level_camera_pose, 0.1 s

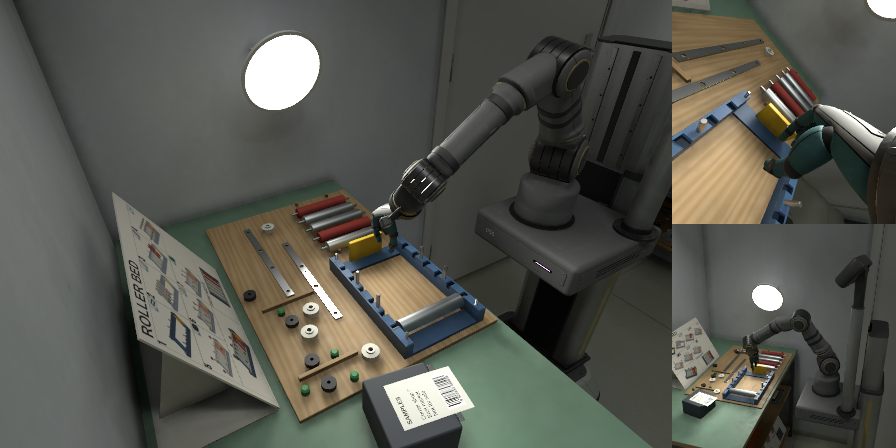R 88 543 734, 3 100 -4, -47 5 88, 21, tips 13 16 104, 13 62 105, 6 37 62. Base. Camera 647, -2 55 83, 100 4 0
R522636434503600496453505588021t500500500i500500500m500500500 B500500500

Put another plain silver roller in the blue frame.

R514636449503600496453504588021m499499500
